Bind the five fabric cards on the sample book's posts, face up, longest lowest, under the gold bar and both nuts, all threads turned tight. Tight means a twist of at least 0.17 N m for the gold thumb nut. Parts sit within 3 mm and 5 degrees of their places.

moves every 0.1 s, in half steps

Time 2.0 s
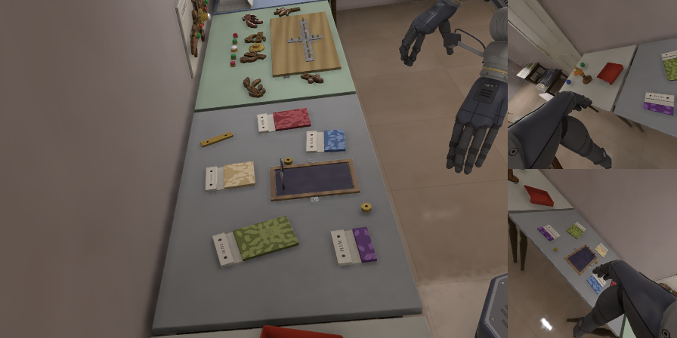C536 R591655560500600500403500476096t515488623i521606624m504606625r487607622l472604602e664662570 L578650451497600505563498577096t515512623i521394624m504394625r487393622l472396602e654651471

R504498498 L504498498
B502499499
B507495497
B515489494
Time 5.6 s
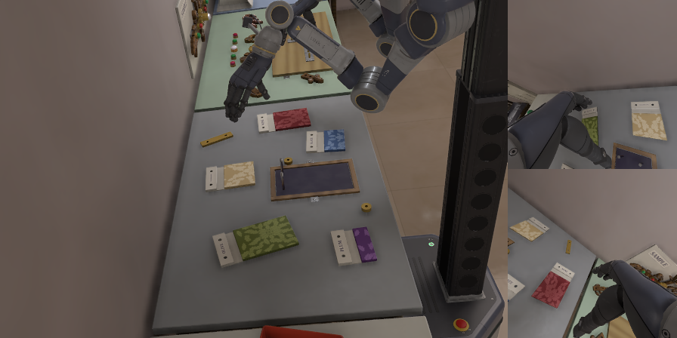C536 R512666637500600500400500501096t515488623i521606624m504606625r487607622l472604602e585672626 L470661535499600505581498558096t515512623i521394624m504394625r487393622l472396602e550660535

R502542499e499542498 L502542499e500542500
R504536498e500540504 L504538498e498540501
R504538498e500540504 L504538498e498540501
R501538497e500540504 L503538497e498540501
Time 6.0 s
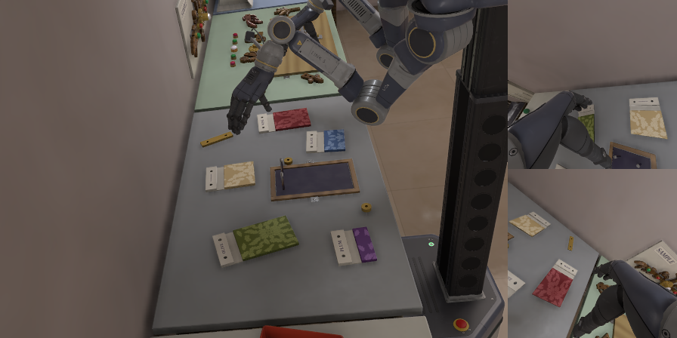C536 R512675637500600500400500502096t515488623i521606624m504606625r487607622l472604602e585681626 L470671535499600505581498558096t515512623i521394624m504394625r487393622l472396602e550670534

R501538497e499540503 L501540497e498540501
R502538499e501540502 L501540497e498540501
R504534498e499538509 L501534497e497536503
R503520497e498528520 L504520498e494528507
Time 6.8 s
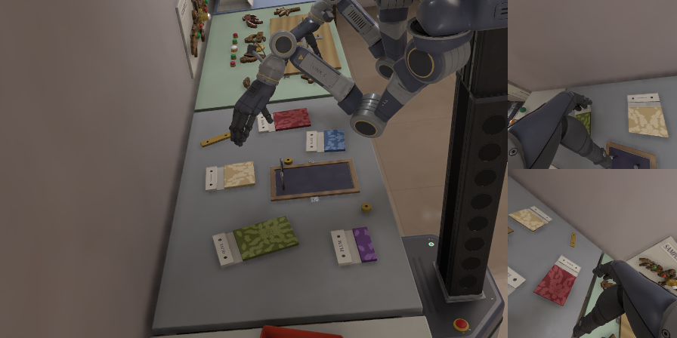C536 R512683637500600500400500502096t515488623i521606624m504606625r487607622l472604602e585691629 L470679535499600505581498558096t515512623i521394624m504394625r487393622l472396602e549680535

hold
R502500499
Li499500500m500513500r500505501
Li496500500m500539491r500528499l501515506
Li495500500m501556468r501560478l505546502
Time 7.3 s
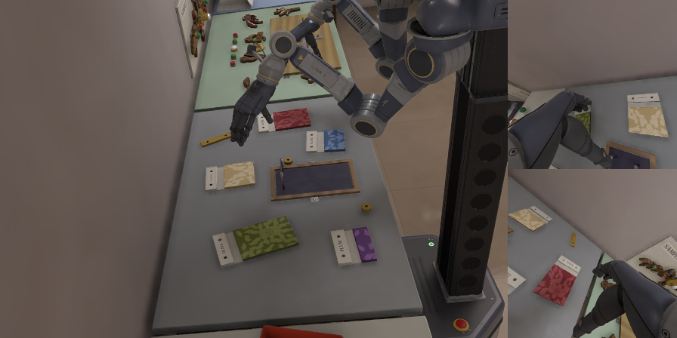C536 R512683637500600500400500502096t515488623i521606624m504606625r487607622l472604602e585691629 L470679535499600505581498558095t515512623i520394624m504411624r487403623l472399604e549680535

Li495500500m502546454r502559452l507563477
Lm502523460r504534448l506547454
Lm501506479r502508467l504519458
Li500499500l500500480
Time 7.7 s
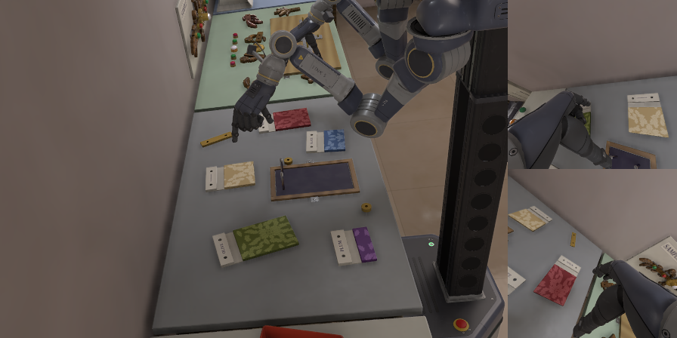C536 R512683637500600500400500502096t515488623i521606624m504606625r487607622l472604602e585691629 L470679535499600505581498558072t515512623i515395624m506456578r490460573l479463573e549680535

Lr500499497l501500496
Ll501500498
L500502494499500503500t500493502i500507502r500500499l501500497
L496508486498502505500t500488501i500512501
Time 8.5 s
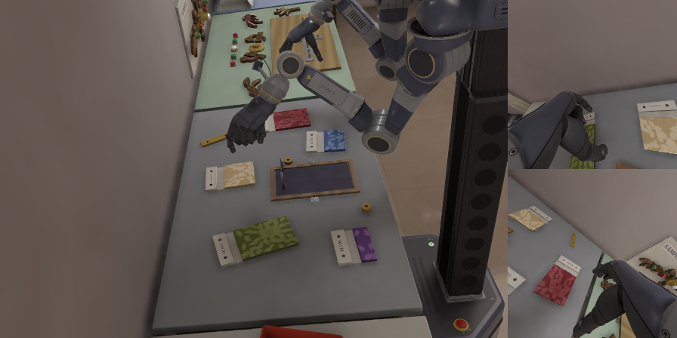C536 R512683637500600500400500502096t515488623i521606624m504606625r487607622l472604602e585691629 L465685524482598500584515552043t515494622i515416620m506457575r490460566l479461560e555687526

L470544428490514528500t501488484i501510484
L465546423492514523500t500490487i501509491
L462550421495516513500t500494493i500503497
L462552421494516502500i500504499
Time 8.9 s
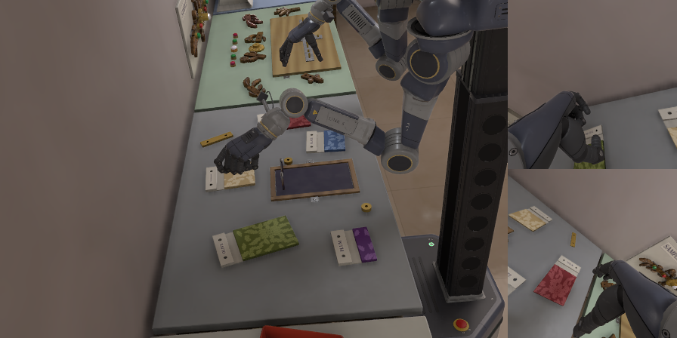C536 R512683637500600500400500502096t515488623i521606624m504606625r487607622l472604602e585691629 L456696507470595497587529540027t516482607i516425608m506457575r490460566l479461560e563694512

L462554421497514493500t500498499i500501500
L459554424499514483500t501492498i501507498m500500498r500500498l500500498
L458556427501516476500t500498500i500501500m500500499r499500500l500500499
L461562428501514471500t501493498i501508497m500500498r500500498l500500498
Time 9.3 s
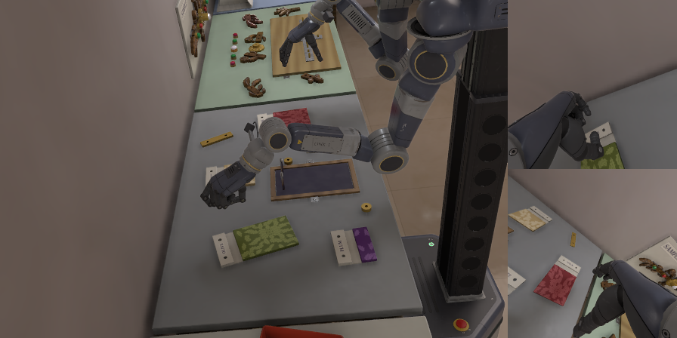C536 R512683637500600500400500502096t515488623i521606624m504606625r487607622l472604602e585691628 L448707493481598499593519531019t516477606i517430607m506457573r490460565l479461559e554692511

L468566440501512471500t500502501i499498501m500500501r500500501l500500501
L478570459502508473500
L488562477501504478500t500503501i499496502
L496544491502502484500
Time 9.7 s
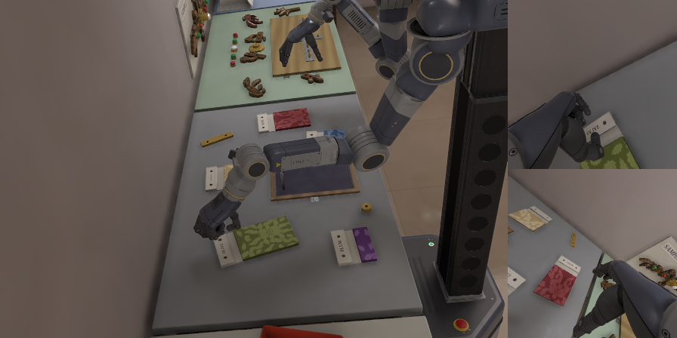C536 R512683637500600500400500502096t515488623i521606624m504606625r487607622l472604602e585691628 L443723483503600501597497525021t516479607i517428608m506457574r490460566l478461560e541687510

L499524498501500491500
hold
hold
hold
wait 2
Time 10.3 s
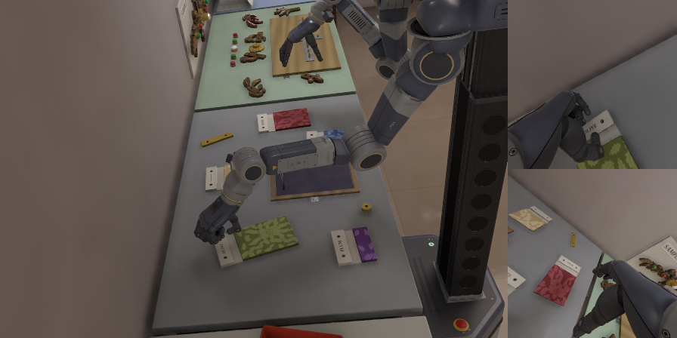C536 R512683637500600500400500502096t515488623i521606624m504606625r487607622l472604602e585691628 L443725483505600501597495525021t516479607i517428608m506457574r490460566l478461560e540686510

hold
L504500498
hold
hold
L502498499
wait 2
L502504499
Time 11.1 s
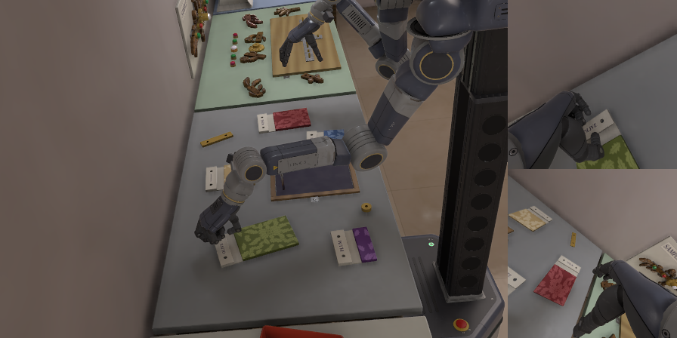C536 R512683637500600500400500502096t515488623i521606624m504606625r487607622l472604602e585691628 L444725483505600501597495525022t516479607i517428608m506457574r490460566l478461560e540686510

L500512500
L499520498
L499522498
L500520500
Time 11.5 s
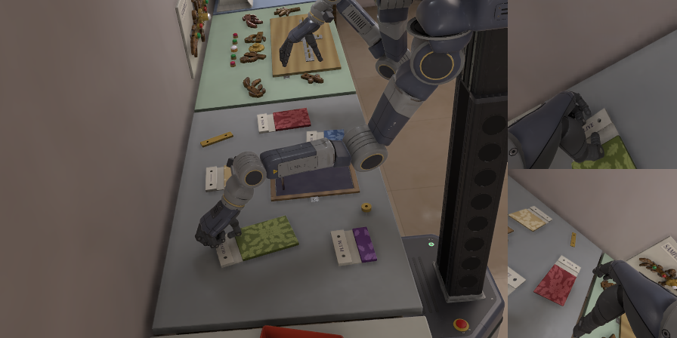C536 R512683637500600500400500502096t515488623i521606624m504606625r487607622l472604602e585691628 L443728483505600501597495525022t516479607i517428608m506457574r490460566l478461560e540686509

L500516500t501497500i501504500
L502510499t501495500i501505500
L501506497i501505500
Lt500497500i499499500
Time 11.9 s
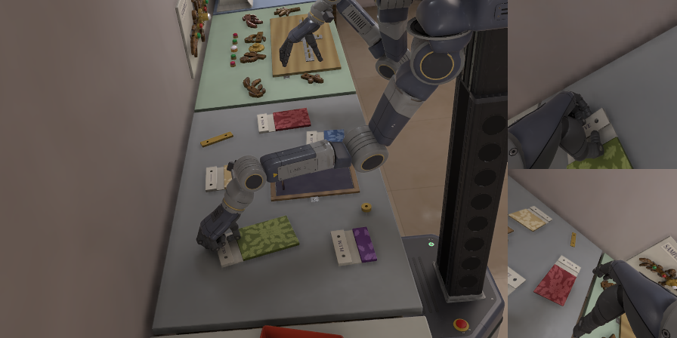C536 R512683637500600500400500502096t515488623i521606624m504606625r487607622l472604602e585691628 L443731483505600501597495525017t517476607i517431608m506457574r490460566l478461560e540687509

L502502499t500499499i500503499m500500499
Lt500495498i501507497m500500497r500500497l500500497
Lt500491496i502512495l501500497
Lm500500497r500500497
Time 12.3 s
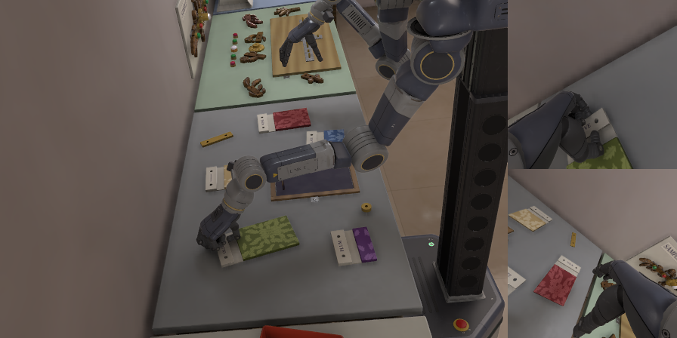C536 R512683637500600500400500502096t515488623i521606624m504606625r487607622l472604602e585691628 L443731483505600501597495525017t517476606i517432607m506457572r490460563l479461557e540687509

Lt501489497m500500497r500500497l501499498
Lm500500497l501499498
Li502512496m500500497r500500497l500500498
L502500499m500500497r500500497l500500498
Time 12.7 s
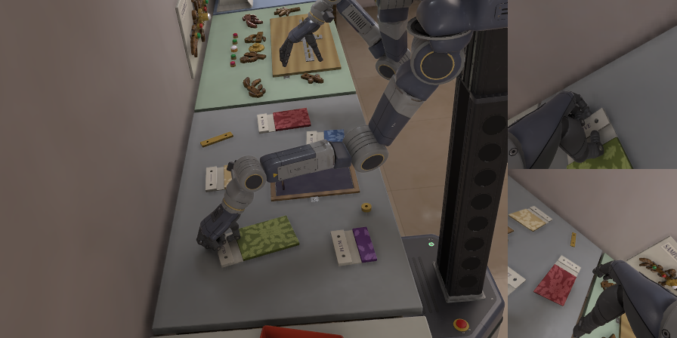C536 R512683637500600500400500502096t515488623i521606624m504606625r487607622l472604602e585691628 L443731483505600501597495525017t517476606i517432608m506456568r490460560l479460555e540687509

L502490499
L502476499m500500497r500499497l500499498e495494509
L503448501e490492513
L509428505500502500500
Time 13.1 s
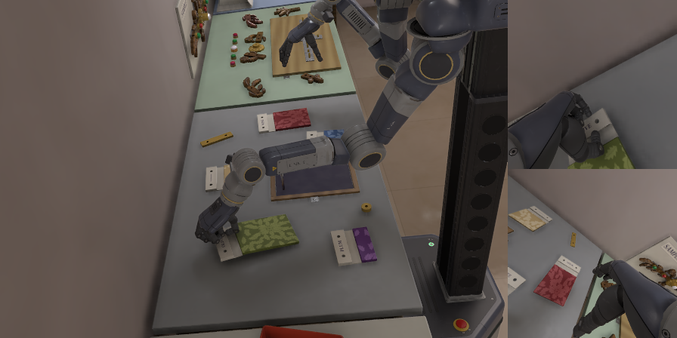C536 R512683637500600500400500502096t515488623i521606624m504606625r487607622l472604602e585691628 L443724484505600501597495525017t518476607i517432608m506456565r490459557l478459552e540686510

L530430520502504499500t500489495m500499498r500499499l500499498
L555444538504508500500
L575466553506510500500
L584482560506512498500r499498499
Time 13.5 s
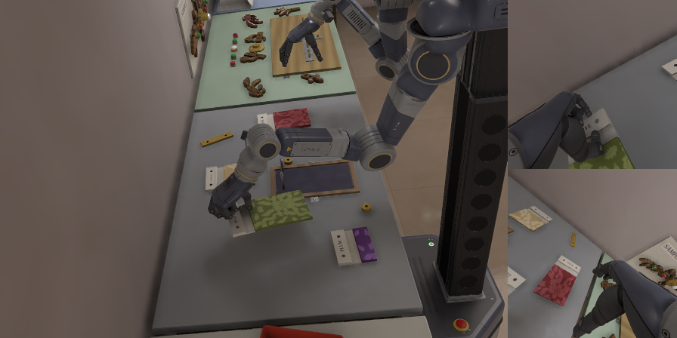C536 R512683637500600500400500502096t515488623i521606624m504606625r487607622l472604602e585691629 L455713493505600504598495519017t518476607i517432608m506455563r490458556l478458551e547689512

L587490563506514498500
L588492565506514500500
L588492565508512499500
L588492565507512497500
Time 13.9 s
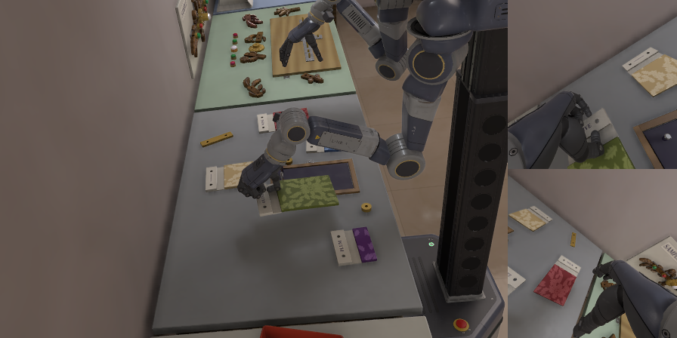C536 R512683637500600500400500502096t515488623i521606624m504606625r487607622l472604602e585691629 L474711507505600507599494509017t518476607i517432608m506455563r490457556l478458551e564695508

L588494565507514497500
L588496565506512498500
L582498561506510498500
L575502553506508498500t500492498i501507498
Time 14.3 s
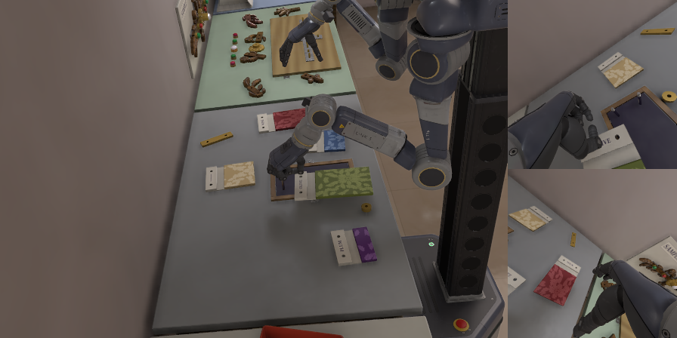C536 R512683637500600500400500502096t515488623i521606624m504606625r487607622l472604602e585691629 L492710521507599510600493500002t518466603i519443604m506455563r490457556l478458551e578697497

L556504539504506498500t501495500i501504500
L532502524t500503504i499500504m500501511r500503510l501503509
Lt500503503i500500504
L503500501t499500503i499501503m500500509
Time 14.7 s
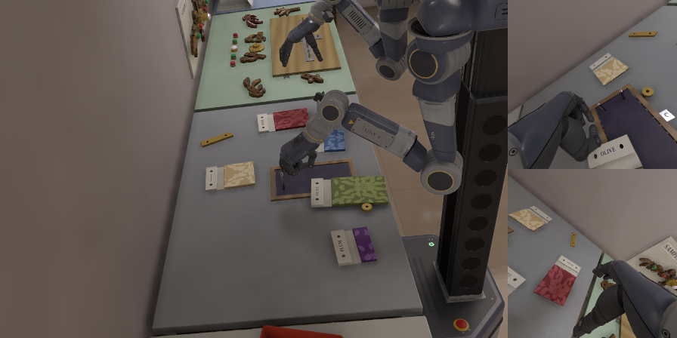C536 R512683637500600500400500502096t515488623i521606624m504606625r487607622l472604602e585691629 L498711526508599511600492498000t518466606i519444608m506457572r490460565l479461559e583696492

Li500504501
Lt500496500i500504500
L504494498t500508501i499488499
L504484498t500514500i498481499
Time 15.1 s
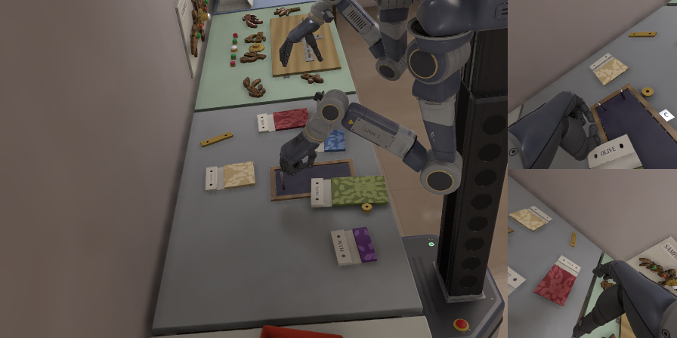C536 R512683637500600500400500502096t515488623i521606624m504606625r487607622l472604602e585691629 L498710526508599511600492498000t517464607i519445608m506456574r490460566l479461560e583696492

L516476502497504503500t499514501
L537474506492508508500
L553494508491512508500t499503499
L555532507490512507500t500501499
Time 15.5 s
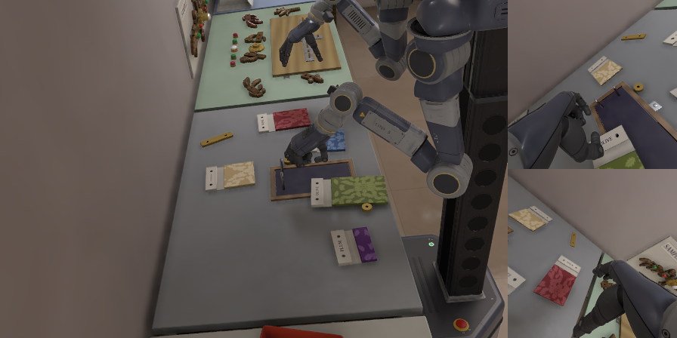C536 R512684637500600500400500502096t515488623i521606624m504606625r487607622l472604602e585691629 L505707527504600506600496493020t517478607i517428607m506456574r490460566l479461560e586696487

L539558505493508503500
L518566501496504500500
L504558500
L500540500
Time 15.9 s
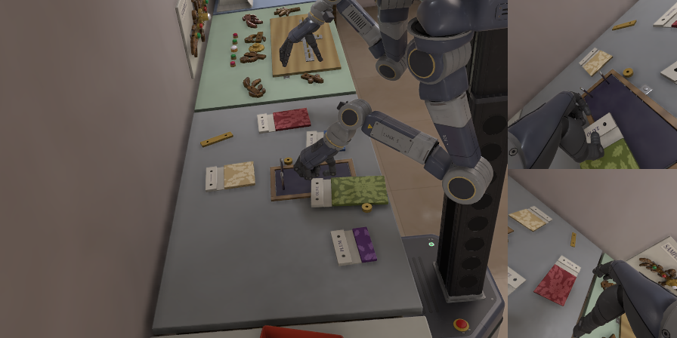C536 R512683637500600500400500502096t515488623i521606624m504606625r487607622l472604602e585691629 L509721528503600502599497490021t517478606i517428607m506456574r490460566l479461560e592692477

L502520499
L502506499502500499500
L502500499
L501498497500500500500
hold
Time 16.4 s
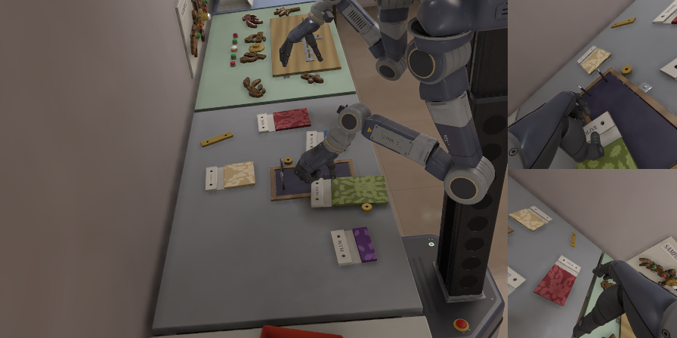C536 R512683637500600500400500502096t515488623i521606624m504606625r487607622l472604602e585691629 L509723527504600502599496489021t517478606i517428607m506456574r490460566l479461560e593692476

L502502499
L502510499
L502518499
L502524499499500498500
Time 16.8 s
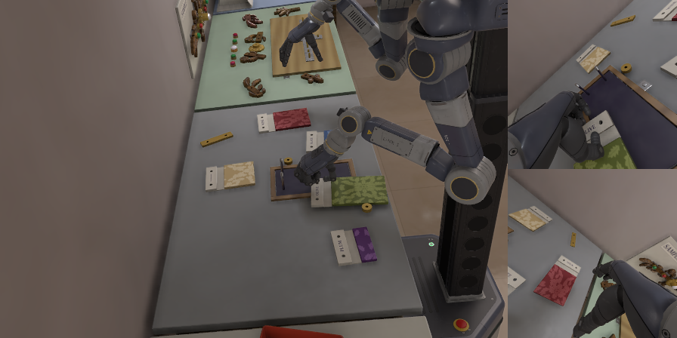C536 R512683637500600500400500502096t515488623i521606624m504606625r487607622l472604602e585691629 L509725527504600502599496489021t517478606i517428607m506456574r490460566l479461560e594692476

L502524499
L502520499
L502516499t500495500i500505500
L502508499
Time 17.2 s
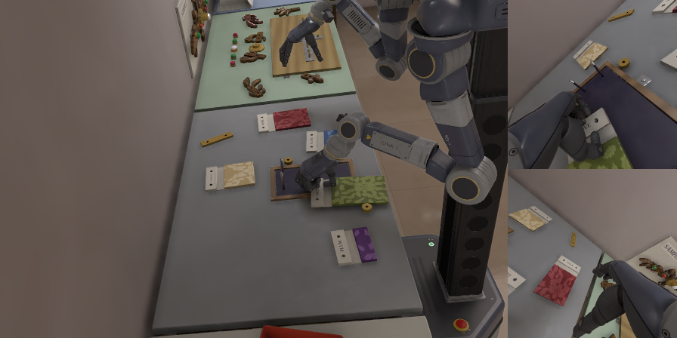C536 R512683637500600500400500502096t515488623i521606624m504606625r487607622l472604602e585691629 L509729528505600502599496489020t517477606i517429607m506456574r490460566l479461560e594692475

Lt501496500
Lt500500499i500501499
Lt500498498i500503498m500500498r500500499l500499499
Lt500497499i501504499m500500497r500499498l500499498
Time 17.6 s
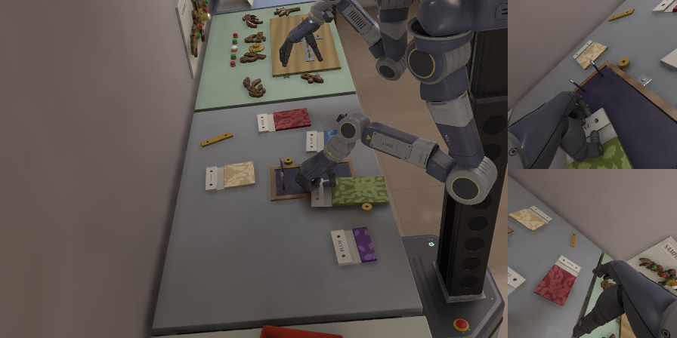C536 R512683637500600500400500502096t515488623i521606624m504606625r487607622l472604602e585691629 L509730527505600502599496489017t517476606i517431607m506456573r490460565l479461559e594692475

Lm500500497r500500497
L502500499t501496499i501505499m500500497r500500497l500500497
Lt501495498i501506498r500500497
Lt500494498m500500497l501499498
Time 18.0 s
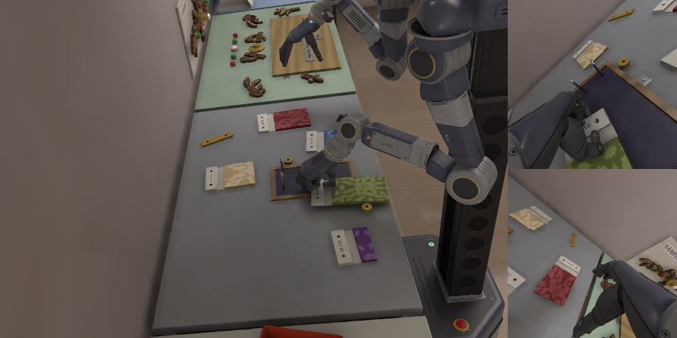C536 R512683637500600500400500502096t515488623i521606624m504606625r487607622l472604602e585691629 L509730527505600502599496489017t517475606i517431608m506456569r490460562l478460556e594692475

hold
L502494499t500492498i501508497m500500498r500499498l500499498
L502482499
L502460499t500491497i501509497m500500498r500499498l500500498
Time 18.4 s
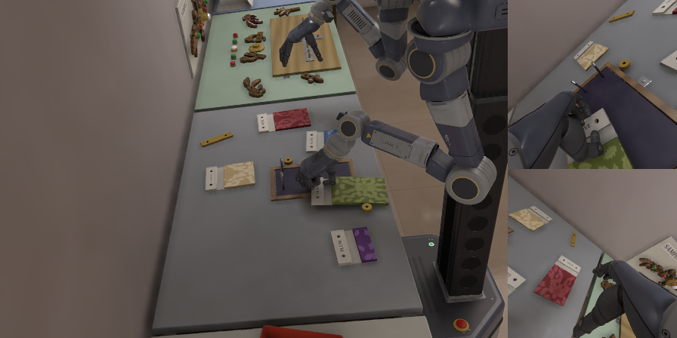C536 R512683637500600500400500502096t515488623i521606624m504606625r487607622l472604602e585691629 L510727527505600502599495489017t517475607i517432608m506456567r490459560l478459554e594692475

L502436499
L500422500500498500500t501489496i502510496m500499498r500499498
L497416499502498499500
L481436495507494497500t501488495i502511495m500499498r500499498l500499499
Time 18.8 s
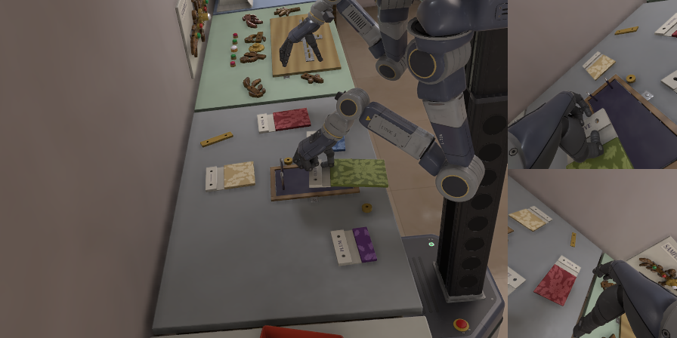C536 R512683637500600500400500502096t515488623i521606624m504606625r487607622l472604602e585691629 L509712528505600503599496490017t517475607i518432608m506455565r490458558l478459553e590694481

L455472491516488496500
L448500490517486495500
L459510491512490497500
L479510496506496500500
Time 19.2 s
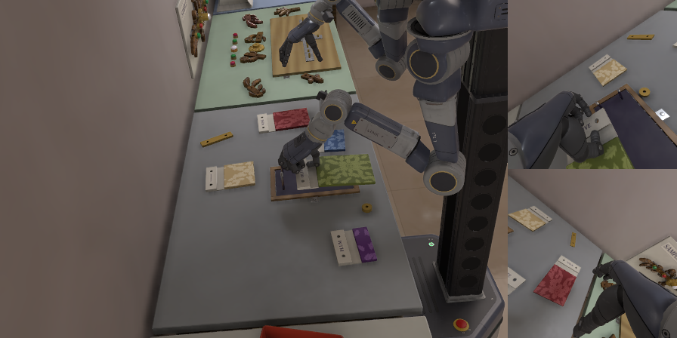C536 R512684637500600500400500502096t515488623i521606624m504606625r487607622l472604602e585691629 L499710526507599514600493498017t517475607i517432608m506455564r490457557l478458552e584696490

L495506498
hold
hold
hold
L498500505
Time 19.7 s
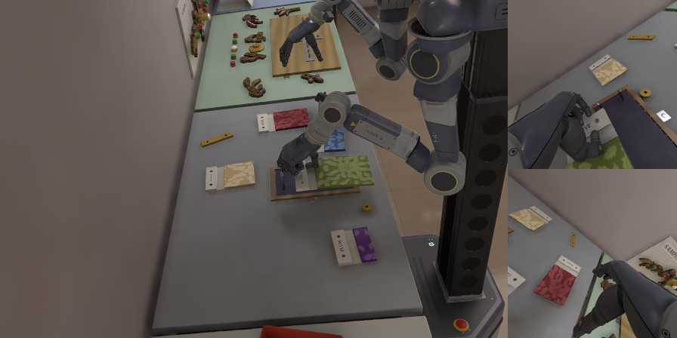C536 R512683637500600500400500502096t515488623i521606624m504606625r487607622l472604602e585691629 L499711526507599514600493498017t517475607i517432608m506455564r490457557l478458552e584696491

L493500514
L483500527498500501500
L475502539496500502500i502512495m500500499r500499499l500500499
L468504548496500502500
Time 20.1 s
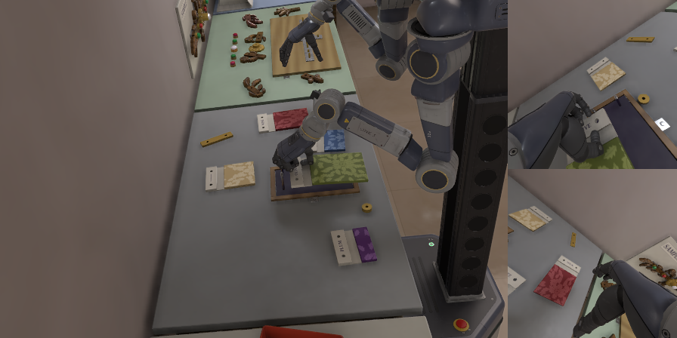C536 R512683637500600500400500502096t515488623i521606624m504606625r487607622l472604602e585691629 L495711532507599513600493498017t517475607i517432608m506455563r490457557l478458552e580697495

L465504552496500502500
L468504548496500502500
L474502541
L482502529498502501500
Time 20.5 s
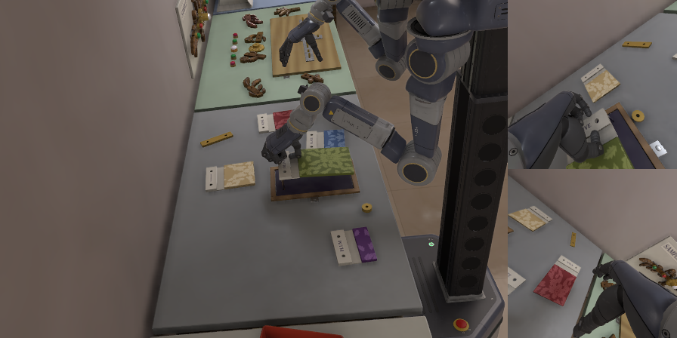C536 R512683637500600500400500502096t515488623i521606624m504606625r487607622l472604602e585691629 L487712542507599511600494498017t517475607i517432608m506455563r490456556l478458551e572696503

L490500517
L496500506e499498513
hold
L502498499501500502500
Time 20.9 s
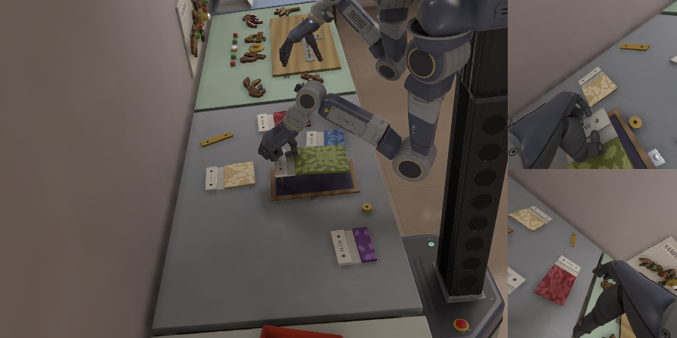C536 R512683637500600500400500502096t515488623i521606624m504606625r487607622l472604602e585691629 L486713545507599510600494498017t517475607i517432608m506455563r490456556l478458551e571696506

hold
hold
L501502497498500501500
L502504499494500502500
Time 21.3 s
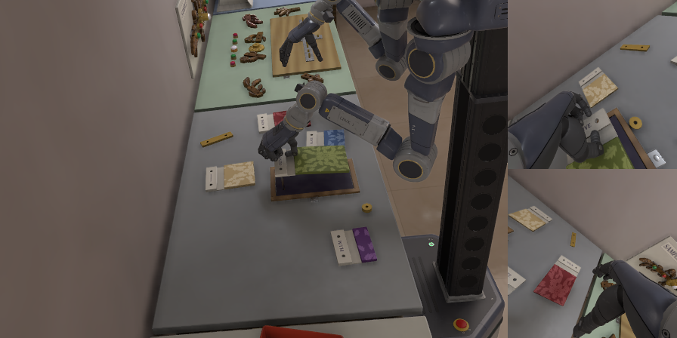C536 R512683637500600500400500502096t515488623i521606624m504606625r487607622l472604602e585691628 L486713545506599509600495498017t517475607i517432608m506455563r490456556l478458551e571696506

L504504498
L504504498
hold
L504502498
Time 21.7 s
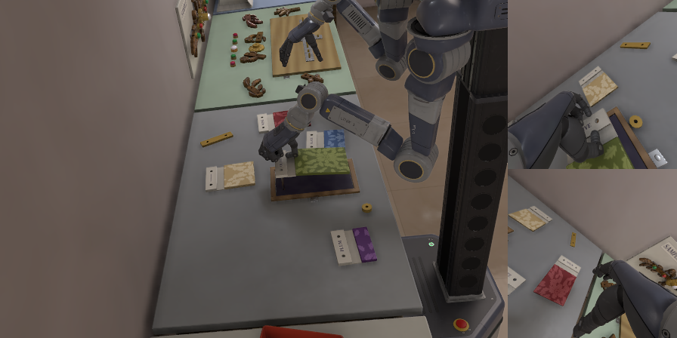C536 R512683637500600500400500502096t515488623i521606624m504606625r487607622l472604602e585691629 L486714545505600507600495498017t517475607i517432608m506455563r490456556l478458551e571696505

L502502499
L500500500502500499500
L499498498
hold
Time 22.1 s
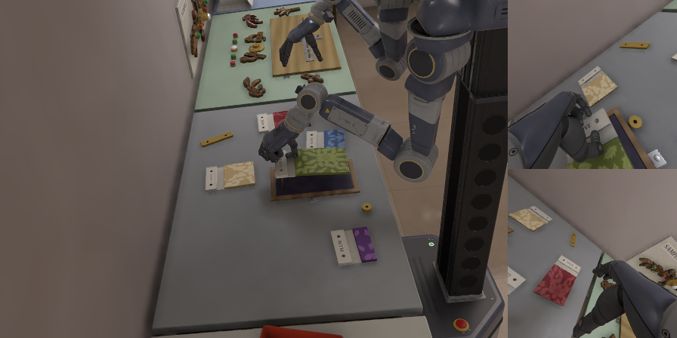C536 R512683637500600500400500502096t515488623i521606624m504606625r487607622l472604602e585691629 L486714545505600508600495498017t517475607i517432608m506455563r490456556l478458551e571696505

L500500496
L503500497
hold
L502500499498500501500
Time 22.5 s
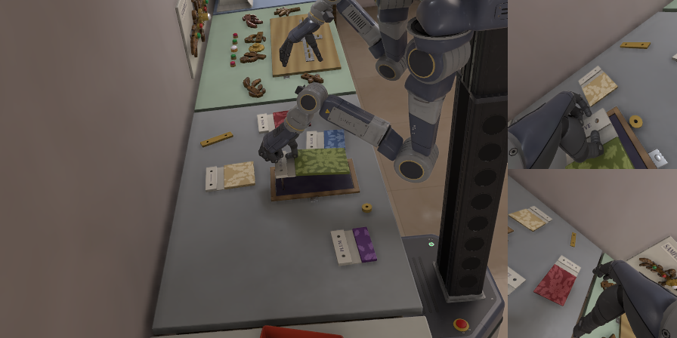C536 R512683637500600500400500502096t515488623i521606624m504606625r487607622l472604602e585691629 L486714545505600508600495498017t517475607i517432608m506455563r490456556l478458551e571696505

L502502499494500500500
L503504501494500500500
L503506501492500501500
L503508501491500499500
